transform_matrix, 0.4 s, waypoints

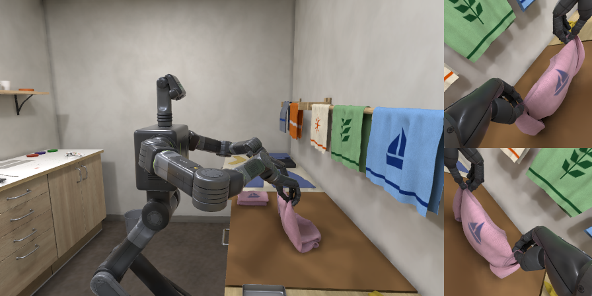R 512 -124 993, 18 8 -98, 89 41 20, 0, tips 14 50 120, 22 58 125, 4 58 126, -13 52 122, -28 54 109. L 514 122 993, 19 -9 -98, -89 41 -20, 0, tips 17 -44 122, 21 -59 125, 4 -58 124, -13 -55 122, -28 -57 109. Base. Camera 310 -1133 1390, -6 98 -18, 100 5 -1
right matrix: -0.418 0.889 0.185 0.512 0.908 0.409 0.084 -0.124 -0.001 0.203 -0.979 0.993; gripper: 0.000; thumb: 0.014 0.050 0.120; index: 0.022 0.058 0.125; middle: 0.004 0.058 0.126; ring: -0.013 0.052 0.122; little: -0.028 0.054 0.109
left matrix: -0.423 -0.887 0.186 0.514 -0.906 0.415 -0.085 0.122 -0.002 -0.204 -0.979 0.993; gripper: 0.000; thumb: 0.017 -0.044 0.122; index: 0.021 -0.059 0.125; middle: 0.004 -0.058 0.124; ring: -0.013 -0.055 0.122; little: -0.028 -0.057 0.109
base: 0.000 0.000 0.000

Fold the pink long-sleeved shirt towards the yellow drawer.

right matrix: -0.420 0.893 0.163 0.496 0.908 0.413 0.073 -0.124 -0.002 0.178 -0.984 0.977; thumb: 0.020 0.076 0.103; index: 0.020 0.035 0.115; middle: 0.005 0.045 0.120; little: -0.027 0.054 0.109
left matrix: -0.424 -0.891 0.161 0.498 -0.906 0.417 -0.073 0.122 -0.002 -0.177 -0.984 0.977; thumb: 0.016 -0.050 0.120; index: 0.021 -0.051 0.123; middle: 0.004 -0.055 0.124; ring: -0.013 -0.054 0.122; little: -0.028 -0.056 0.109
